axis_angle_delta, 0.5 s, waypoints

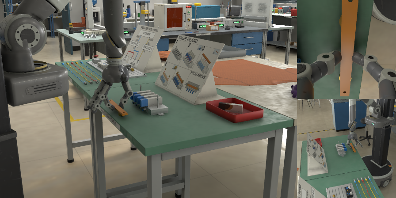R 489 111 831, 0 0 -100, -94 35 0, 16, tips 0 -21 175, 30 107 171, 0 19 178, -30 109 170. Camera -409 -1048 1289, 65 70 -29, 73 -69 -1

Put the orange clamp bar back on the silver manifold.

position: 3.7 -1.3 4.9; rotation: -0.78 0.55 -0.28 0.5; gripper: 0.2; thumb: 0.0 1.0 -0.4; index: 0.0 -0.7 0.3; middle: 0.0 -1.7 -0.6; ring: 0.0 -0.7 0.4
